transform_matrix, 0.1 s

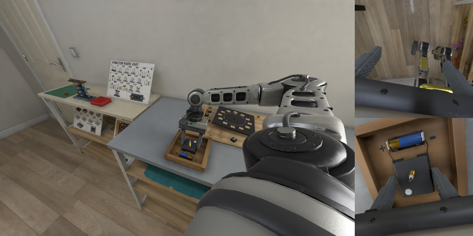R 299 -386 36, -7 19 -98, 94 33 -1, 62. L 360 279 317, 0 0 -100, 0 -100 0, 110. Base. Head -49 34. Camera 98 -67 428, 54 -62 -57, -75 -66 0
right matrix: -0.321 0.944 -0.073 0.299 0.924 0.329 0.193 -0.386 0.206 -0.005 -0.979 0.036; gripper: 0.062
left matrix: 1.000 0.001 0.000 0.360 0.001 -1.000 0.000 0.279 0.000 0.000 -1.000 0.317; gripper: 0.110
base: 0.000 0.000 0.000
head: -0.851 0.601

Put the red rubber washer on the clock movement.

right matrix: -0.308 0.949 -0.072 0.294 0.929 0.316 0.191 -0.394 0.204 -0.008 -0.979 0.056
